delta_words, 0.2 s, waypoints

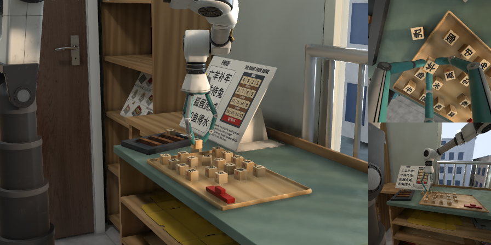R 36 422 1658, 0 100 0, 56 0 -83, 24, tips 0 -16 199, 18 9 200, -17 9 200. Base. Camera 1267, 0 22 98, 100 0 0

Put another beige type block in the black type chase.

R left 8 up 11 away 28 tipnear 1 cw 21 close 15t500501500i495498499m506498499 B500500500
